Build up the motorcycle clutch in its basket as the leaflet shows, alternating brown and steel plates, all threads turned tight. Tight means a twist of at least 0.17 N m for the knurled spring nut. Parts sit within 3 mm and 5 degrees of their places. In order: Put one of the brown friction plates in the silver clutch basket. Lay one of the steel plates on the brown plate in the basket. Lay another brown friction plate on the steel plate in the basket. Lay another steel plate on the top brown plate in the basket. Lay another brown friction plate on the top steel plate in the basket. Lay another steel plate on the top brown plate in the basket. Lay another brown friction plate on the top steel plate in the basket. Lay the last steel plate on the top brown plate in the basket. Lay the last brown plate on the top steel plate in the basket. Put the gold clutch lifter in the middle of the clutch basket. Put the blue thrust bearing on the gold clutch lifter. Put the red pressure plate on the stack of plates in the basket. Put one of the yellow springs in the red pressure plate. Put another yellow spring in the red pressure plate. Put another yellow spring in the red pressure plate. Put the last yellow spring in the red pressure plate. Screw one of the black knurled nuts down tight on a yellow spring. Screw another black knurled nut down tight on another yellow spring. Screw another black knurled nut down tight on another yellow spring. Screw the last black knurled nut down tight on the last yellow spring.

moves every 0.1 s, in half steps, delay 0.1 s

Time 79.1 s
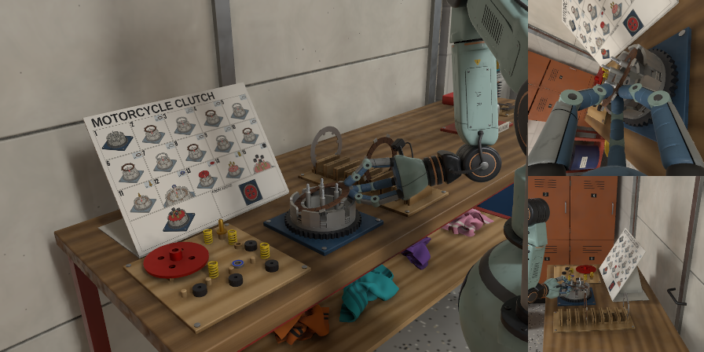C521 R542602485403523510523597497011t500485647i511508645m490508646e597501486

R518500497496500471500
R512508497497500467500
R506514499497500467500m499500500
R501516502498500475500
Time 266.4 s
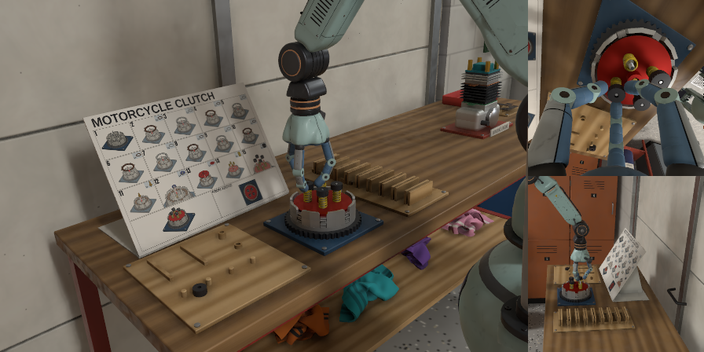C521 R518598487500600501558500419026t500479647i519511647m482511646e559470444

hold
Rt500506500i495497500m504497500
Rt500501500i497499499m502499499
Rt500505497i492496496m507496496
Rt500509495i487493492m512493493
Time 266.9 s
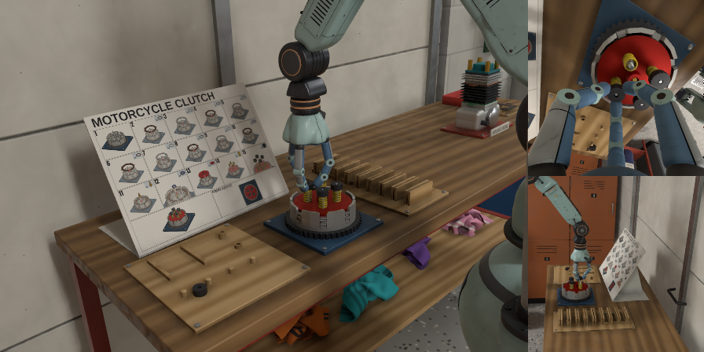C521 R518597487500600501558500419021t500483647i516509648m484510647e559470444

R500500500500502500500t500511494i485491491m515491492
R500500500500514500500
R500500500500532500500
R500498500500566500500t500508496i488493494m511493494
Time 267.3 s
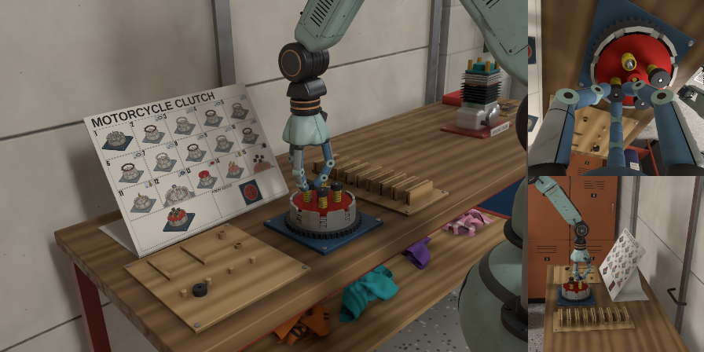C521 R518598487500600500552500414018t500484646i515508647m485509646e559471444

R500498500500600500500t500507497i490495495m509494495
R500500500501614502500i489494495
R500500500501620502500t500509496i488494494m511493494
R500498500500618500500t500510496i486493493m512492494
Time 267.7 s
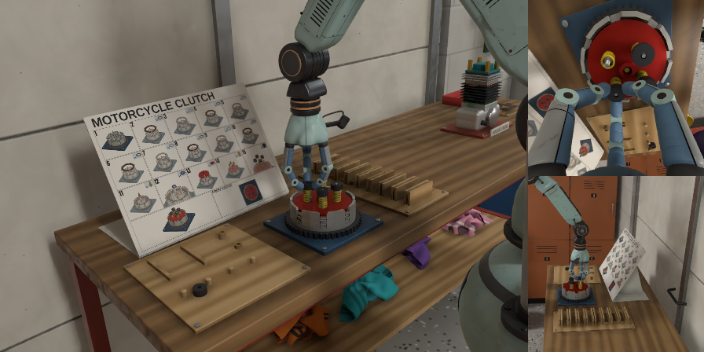C521 R518598487500600501480501402018t500483646i515508647m485509646e559470444

R500500500500618500500t500511495i485493492m512492493
R500500500500618500500
R500500500501620502500
R500500500501620502500
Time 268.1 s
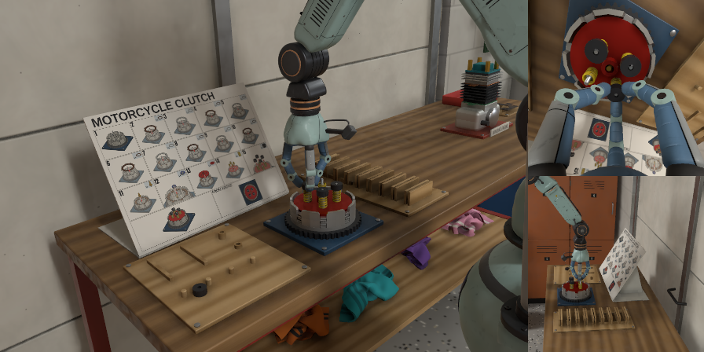C521 R518598487500600500411500455018t500483646i515508646m485509646e559471444

R500498500500618500500
R500500500500618500500
R498500501501620502500
R500498500501620502500
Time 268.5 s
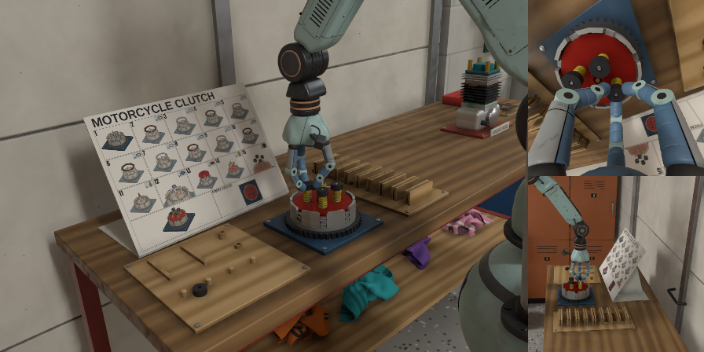C521 R518598487501600501405500530018t500483646i515508646m485509646e559471444

R500500500501618502500
R498500501501620502500
R498498501501620502500
R500500500500620500500
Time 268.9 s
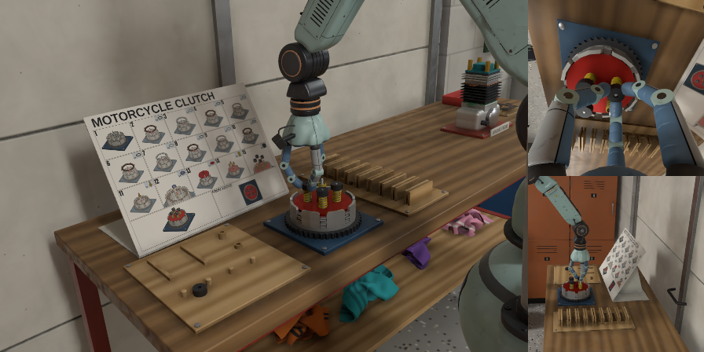C521 R518598487500600501476499597018t500483646i515508646m485509646e559471444

R500500500500618500500
R500500500501618502500
R500500500501620502500i487492493m512491493
R500500500501618502500
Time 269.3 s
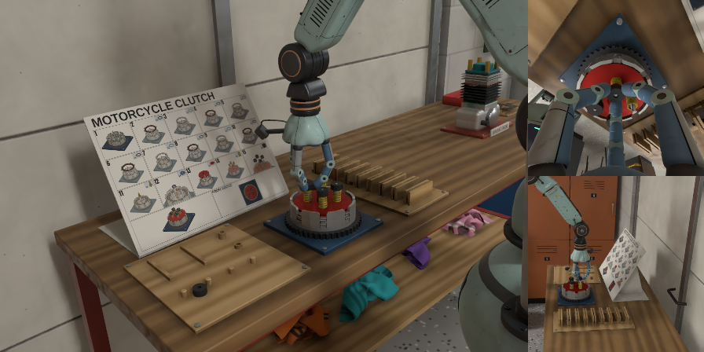C521 R518598487500600500561500579018t500483646i515509646m485509646e559471444

R500500500500618500500
R500500500500620500500
R498500501500618500500
R500500500501618502500
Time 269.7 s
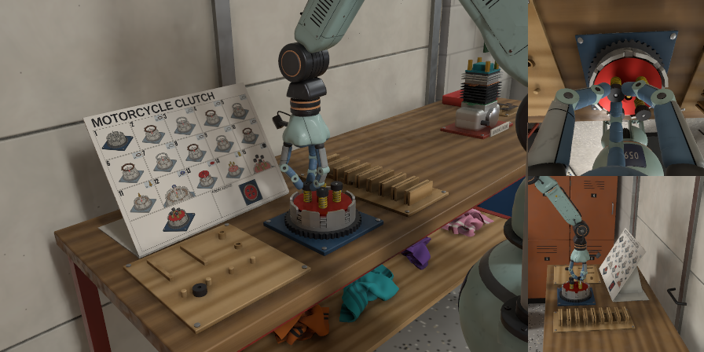C521 R518598487500600500600500502018t500483646i515508646m485509646e559471444

R500500500503610501500
R500500500500570500500
hold
Rt500509496i488493494m510493495
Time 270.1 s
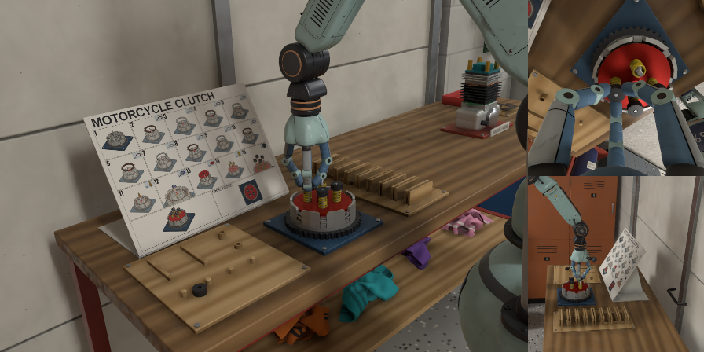C521 R518598487500600500581500442018t500483646i515508646m485509646e559471444

Rt500507497i491495496m508494496
R500498500500498500500t500506498i493496497m506495497
R500496500500484500500t500502499i497498499m502498499
R500494500500464500500t500499500i501500500m499500500
R498492501500430500500t500497500i502501500m498502500
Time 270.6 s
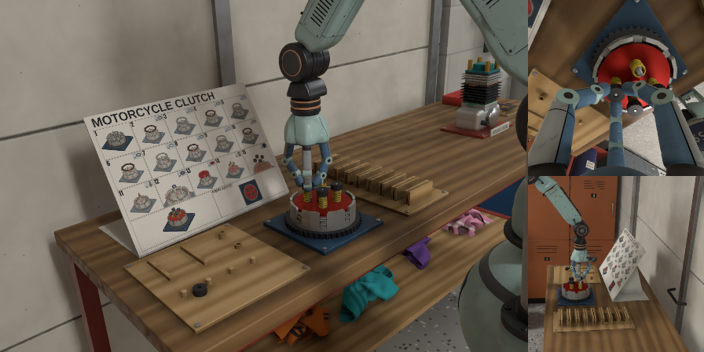C521 R518598487500600500583500443019t500483647i515509647m484509646e559470444

R498492501500400500500
R499496498501386497500i501500499
R500500500501382497500
R500500500500382500500
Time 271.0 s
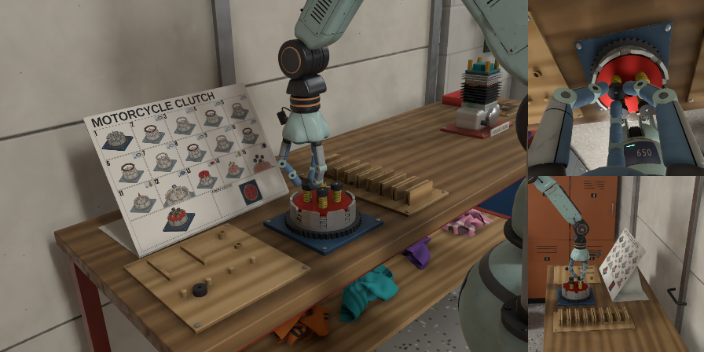C521 R517596487500600501599500510024t500480647i517510647m482510647e560470444

R500500500498382501500t500499500i501501500
R500500500499384498500
R500500500499380498500
R500500500499382498500
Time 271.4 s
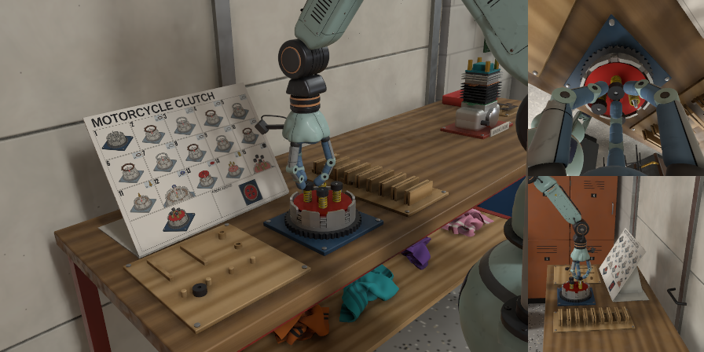C521 R518596487500600501554499584025t500479647i518510646m482511647e560470444

R500500500500382500500
R500500500498380501500
R500500500499384498500
R500500500499382498500
